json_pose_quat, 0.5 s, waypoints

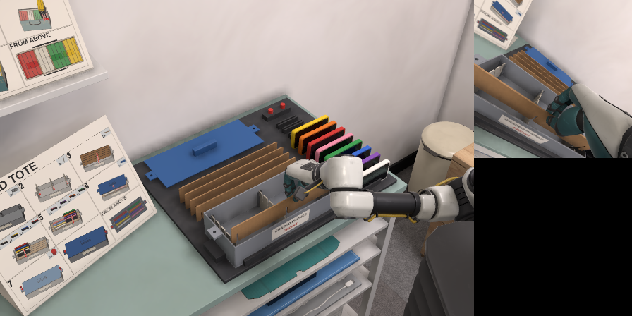R 348 -407 133, 8 -14 -99, 54 -83 16, 0, tips 15 42 123, 24 53 126, 6 53 125, -10 43 56, -22 42 51. Base. Camera 508 535 1106, -1 -75 -67, -100 3 -1
{"arm": {"position": [0.348, -0.407, 0.133], "rotation": [0.077, 0.956, 0.283, 0.019], "gripper": 0.000, "thumb": [0.015, 0.042, 0.123], "index": [0.024, 0.053, 0.126], "middle": [0.006, 0.053, 0.125], "ring": [-0.010, 0.043, 0.056], "little": [-0.022, 0.042, 0.051]}, "base": [0.000, 0.000, 0.000]}

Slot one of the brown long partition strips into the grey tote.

{"arm": {"position": [0.349, -0.406, 0.124], "rotation": [0.077, 0.955, 0.287, 0.020], "thumb": [0.021, 0.082, 0.099], "index": [0.018, 0.029, 0.113], "middle": [0.004, 0.034, 0.113], "ring": [-0.011, 0.043, 0.055], "little": [-0.021, 0.041, 0.052]}}
